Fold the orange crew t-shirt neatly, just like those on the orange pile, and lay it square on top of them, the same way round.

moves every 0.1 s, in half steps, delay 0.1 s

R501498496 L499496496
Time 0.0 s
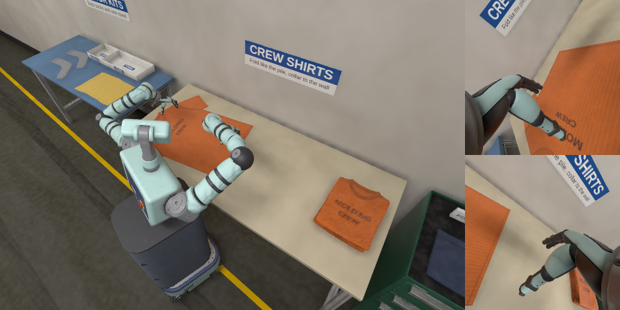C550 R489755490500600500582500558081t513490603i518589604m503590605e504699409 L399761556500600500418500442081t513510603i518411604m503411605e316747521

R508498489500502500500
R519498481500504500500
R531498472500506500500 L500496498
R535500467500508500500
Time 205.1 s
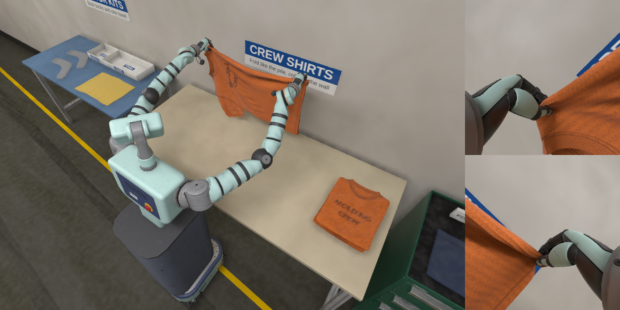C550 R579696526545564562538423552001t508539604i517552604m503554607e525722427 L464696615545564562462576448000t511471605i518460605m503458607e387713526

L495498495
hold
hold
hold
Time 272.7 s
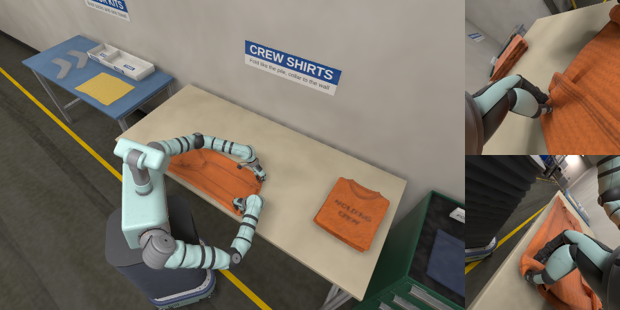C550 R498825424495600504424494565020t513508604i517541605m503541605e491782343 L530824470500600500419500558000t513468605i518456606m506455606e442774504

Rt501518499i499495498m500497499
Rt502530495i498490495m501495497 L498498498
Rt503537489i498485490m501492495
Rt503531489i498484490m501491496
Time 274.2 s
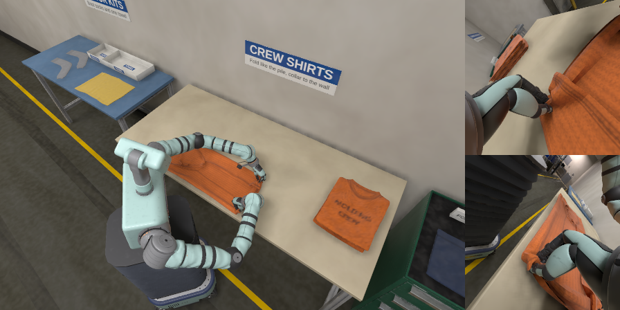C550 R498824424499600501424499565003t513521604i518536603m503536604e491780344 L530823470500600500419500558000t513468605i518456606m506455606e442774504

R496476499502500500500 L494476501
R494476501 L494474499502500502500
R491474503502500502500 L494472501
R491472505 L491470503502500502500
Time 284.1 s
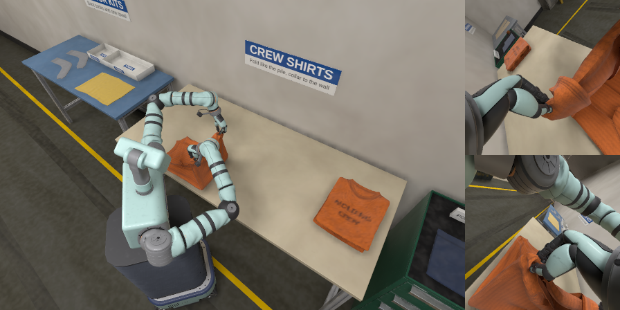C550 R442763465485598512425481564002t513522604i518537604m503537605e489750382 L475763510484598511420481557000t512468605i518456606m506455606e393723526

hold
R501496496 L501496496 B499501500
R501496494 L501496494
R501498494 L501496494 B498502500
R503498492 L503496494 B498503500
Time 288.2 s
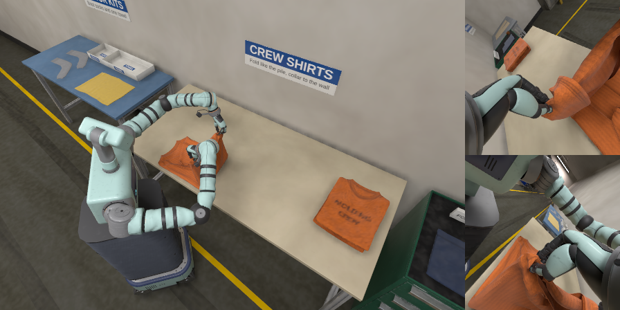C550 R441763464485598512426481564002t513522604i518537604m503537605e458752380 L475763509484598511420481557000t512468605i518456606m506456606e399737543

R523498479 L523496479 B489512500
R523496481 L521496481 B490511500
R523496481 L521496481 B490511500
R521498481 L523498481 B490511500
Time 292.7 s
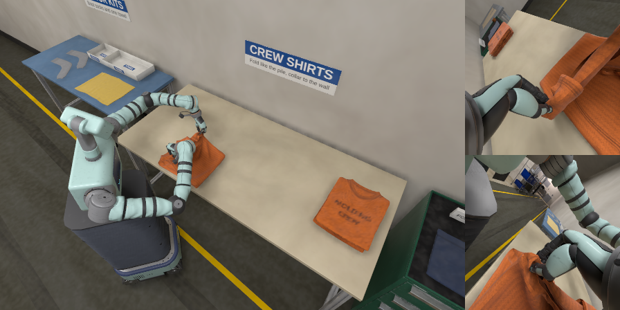C550 R406786491479596518427473563002t514522604i518537604m503537605e427770400 L442787534478596516422473556000t512468605i518456606m505456606e367747563

R455548530503500505500 L459548528503500505500
R460546526503500505500 L464546525501500504500
R464544523504500503500 L468544523501500504500
R469542519504502503500 L471542520503500505500
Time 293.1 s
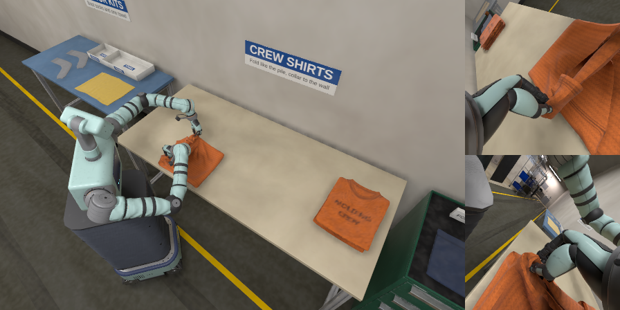C550 R396798498476595520428469562002t514522604i518537604m503537605e421779406 L433798541475595518423470556000t512468605i518456606m505456606e358750567

R473540516504502503500 L473540516503500505500
R476538512504500503500 L478538513503500505500
R480534509504500503500 L482534509
R485530506 L485530508504500503500
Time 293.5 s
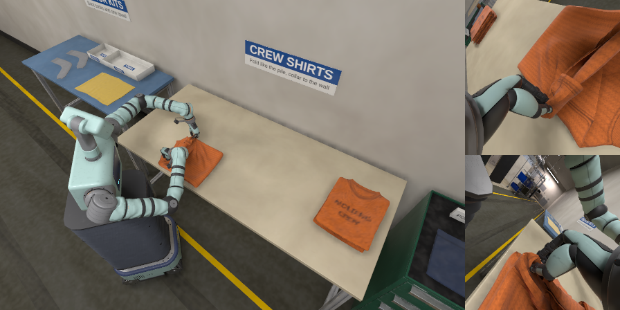C550 R391807502474594522429466561002t514522604i518537604m503537605e415785409 L428808545472594520424466555000t512468605i518456606m505456606e353753568

R487526504502500500500 L487526504
R491522503504500503500 L491522503502500502500
R494520501 L494520501502500502500
R496518499 L496516499
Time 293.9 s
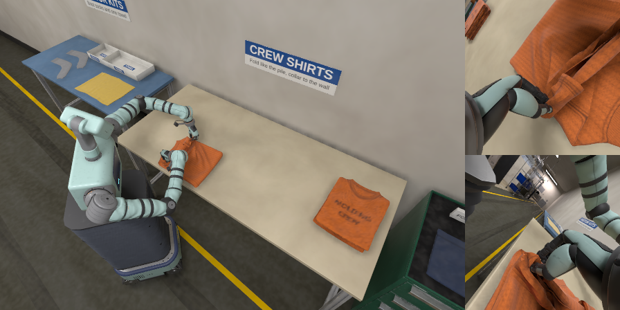C550 R388814503472593524429464561002t514522604i518537604m503537605e411789409 L426814546470593521424464554000t512468605i518456606m505456606e352756568

R496514499502500500500 L498512498502500500500
R498508500 L498510498502500502500
R498504498
hold
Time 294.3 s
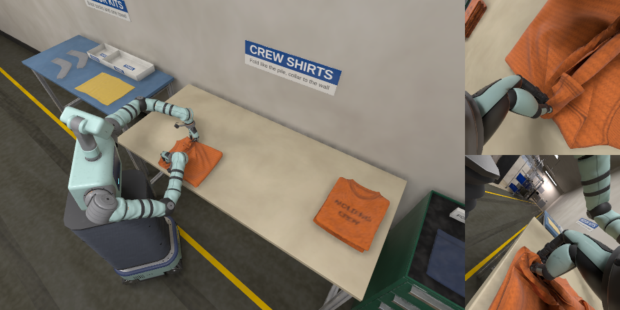C550 R388817504472593524429463560002t514522604i518537604m503537605e409791409 L426817547469593522425462554000t512468605i518456606m505456606e352758567

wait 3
R500496498
hold
R500496498
hold
hold
R503496496t502530489 L499496496t504469484i497521489
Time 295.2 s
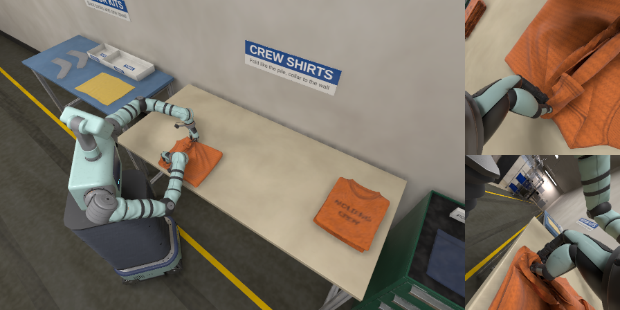C550 R388817504472593524429463560002t514522604i518537604m503537605e409791409 L426817547469593522425462554000t512468605i518456606m505456606e352758567

R505494495t501520494i499495497m500502499 L501494494t502481492i499509496m498502498
R505494495t499497501i501521504m499526504 L501492494t500509500i500485501m499482501
R505492497t499479500i502538502m500535500 L501492494t500529500i500471501m498471500
R507492497t499474500i499536500m501536499 L501492492t501533500i499468499m499474500
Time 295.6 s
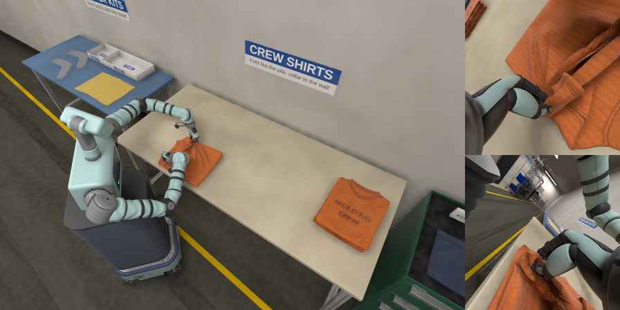C550 R390816503472593524429463560013t513524604i519548606m502551608e410791409 L426817546469593522425462554009t512470604i519450607m504447606e353758567

R507494495t500480500i498522498m501520497 L501492492
R505494495500500502500t500492499i498509498 L501492494t500510499i499491498m500491499
R505492495t500498500 L501492494
R505494495i500501500 L501492494
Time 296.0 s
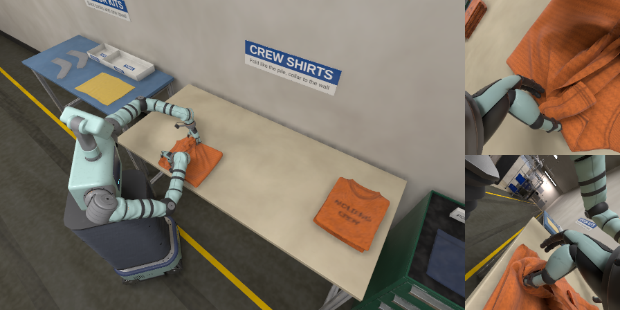C550 R391815503471593524430462561064t513501604i518577605m503578605e410790409 L427816545469593522425462554063t513499605i518423605m503424606e354757567

R505494495 L501492494
R505494495 L501492492
R505492497 L501490492
R507492497 L501490494
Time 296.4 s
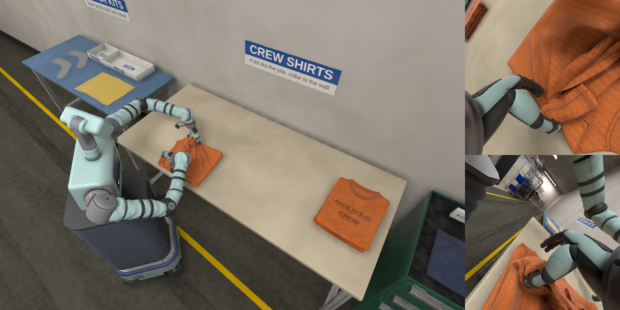C550 R393815502471593524430463561064t513501605i518578605m503578605e411790408 L427815544469593522425462554064t513499605i518423605m503422606e354757567

R507494495 L501492494
R505494495 L503492492
R505492495 L503492492
R507492495 L501492494
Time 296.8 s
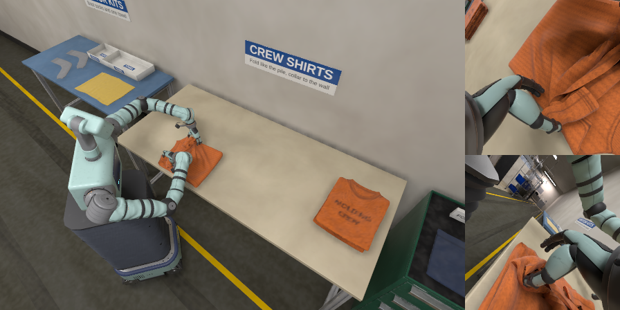C550 R394814502471593524430462561064t513501605i518578606m503578605e412789408 L428814543469593522425462554064t513499605i518423605m503422606e355757567

R507492497 L501492494
R505494497 L501492494
R505496495 L501494492
R507502493502500500500 L502500490
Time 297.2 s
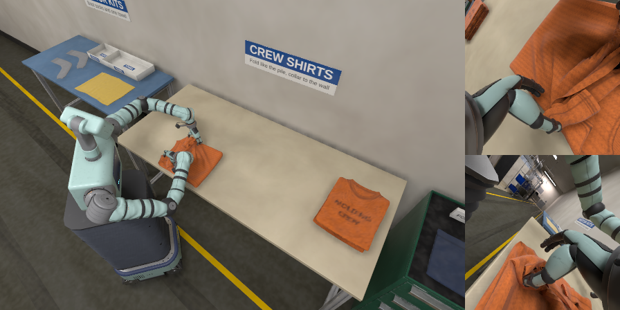C550 R396813501471593524430463561064t513501605i518578606m503578605e413788408 L429813542469593522425462554064t513499605i518423605m503422606e356757567

R507508493504500503500 L503506490502500502500
R505510495 L503510492504500503500
R503510496502500502500 L503510494504500503500
R502508498 L501508496
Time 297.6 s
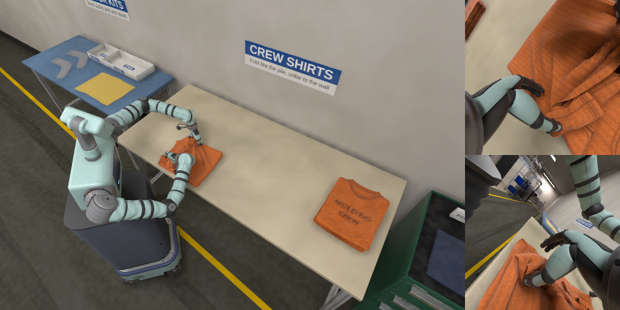C550 R398815500470592526430461560064t513501605i518578606m503578605e412789407 L429815540468592523425460553064t513499605i518423605m503422606e358758566

R500508498502500500500 L499508496
R494506499 L496506499
R491504503 L491504503
R487504506 L487504506
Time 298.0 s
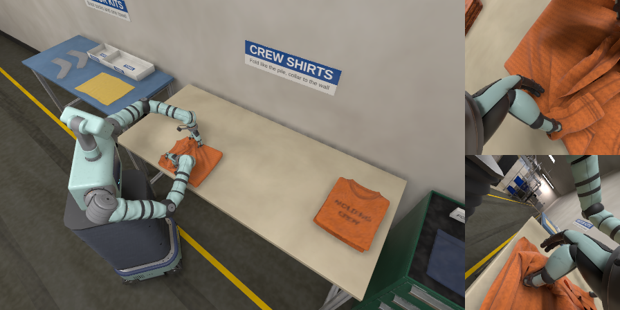C550 R397818501469591527431459559064t513501605i518578606m503578605e411791407 L429817541467592524426460553064t513499605i518423605m503422606e358759565

R482504509 L482502509
R480500511 L480500511
R480498511 L480498511
R480498511 L478498511500500502500
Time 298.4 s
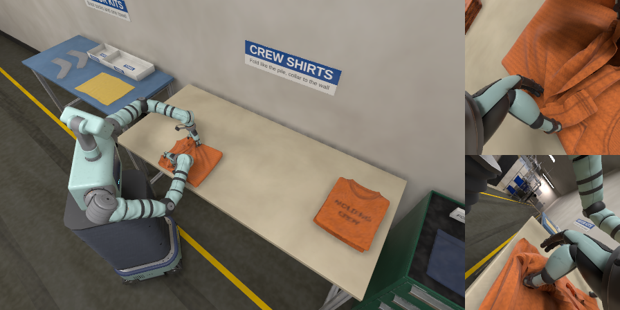C550 R394819504469591526431460559064t513501605i518578606m503578605e409791409 L426818543468592524425460553064t513499605i518422605m503422606e355759566

R478498511 L476498512
R478496511 L476496514
R478496513e498496514 L475496516
R476498514e504488513 L473496516
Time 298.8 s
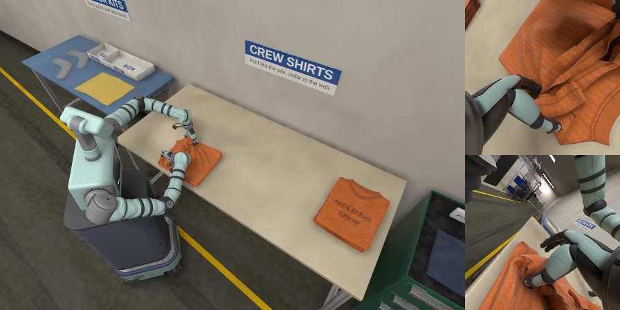C550 R389819507469591526431460560065t513501605i518578606m503578605e407791412 L421818547467591523426460553065t513499605i518422605m503422606e350757568

R476498512e506484513 L473498516
R476496512e504486513 L474496514
R476496512e500490514 L474496514
R476496512e498492516 L473496516
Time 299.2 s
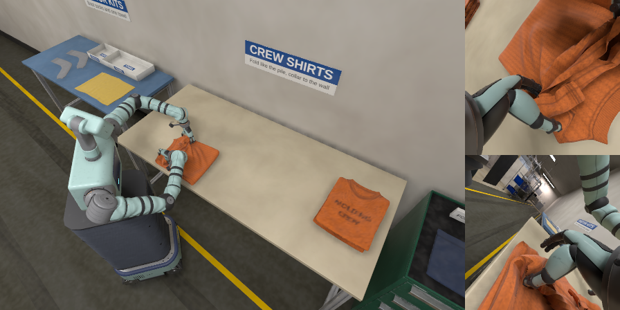C550 R384819510470592526430460560065t513501605i518578606m503578605e409789414 L415819551467591523426460553065t513499605i518422605m503422606e345754570

R476496512e498490516 L473498516
R476498512e498490516 L473498516
R478496513e497490518 L476496514
R478496513e497490518 L476496514
